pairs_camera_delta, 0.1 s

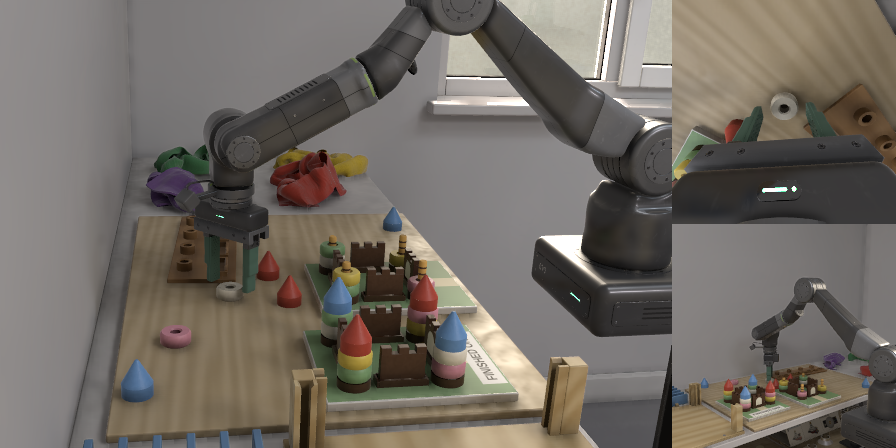R -163 84 1265, -4 95 31, -82 -21 53, 62. Base. Camera 1339, 4 -95 -31

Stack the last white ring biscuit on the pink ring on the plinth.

position x=-1 y=+13 z=+4 rotation rx=+0.0 ry=+0.0 rz=+0.1 | base forward=+0 left=+0 turn_left=+0.0
